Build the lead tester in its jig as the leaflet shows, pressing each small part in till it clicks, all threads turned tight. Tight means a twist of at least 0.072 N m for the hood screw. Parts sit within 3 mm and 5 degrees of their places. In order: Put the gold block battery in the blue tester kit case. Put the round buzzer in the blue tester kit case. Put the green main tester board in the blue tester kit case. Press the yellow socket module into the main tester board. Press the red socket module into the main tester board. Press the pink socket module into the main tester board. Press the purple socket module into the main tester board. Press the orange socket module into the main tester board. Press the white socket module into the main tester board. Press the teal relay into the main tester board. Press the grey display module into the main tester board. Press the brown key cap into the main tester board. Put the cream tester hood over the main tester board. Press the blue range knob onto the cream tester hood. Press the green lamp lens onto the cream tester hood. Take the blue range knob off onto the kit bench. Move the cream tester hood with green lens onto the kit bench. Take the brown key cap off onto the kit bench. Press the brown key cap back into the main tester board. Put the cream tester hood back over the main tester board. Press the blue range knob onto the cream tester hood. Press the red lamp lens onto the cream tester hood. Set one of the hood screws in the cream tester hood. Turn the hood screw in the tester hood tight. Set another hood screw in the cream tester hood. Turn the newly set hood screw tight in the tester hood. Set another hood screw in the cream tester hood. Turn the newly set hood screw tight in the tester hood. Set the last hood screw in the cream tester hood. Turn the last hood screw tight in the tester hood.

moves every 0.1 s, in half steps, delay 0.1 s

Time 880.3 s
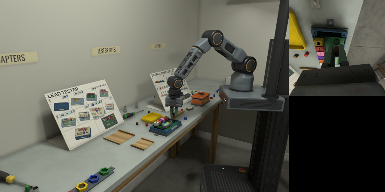C516 R545618552500600500594500465014e599508574

R498534500
R500526500
R500514500
hold
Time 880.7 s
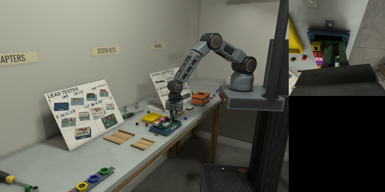C516 R544624552499600501594501465014e597511573

hold
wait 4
R500502502
R500504502498500500500
R500504500
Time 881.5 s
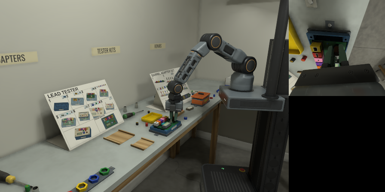C516 R544625552499600500594501465014e597512573

R500504498
R500504498
R500504500
R500508500
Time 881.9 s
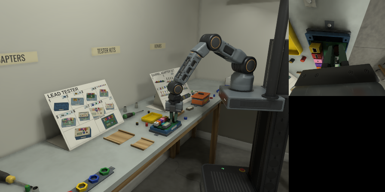C516 R544626552499600500594501465014e596512573

R500510500
R500514500
R500520500
R500522502
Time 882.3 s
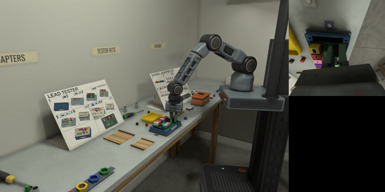C516 R544626552499600500594501465014e596513573

R500528502
hold
hold
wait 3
R500518500
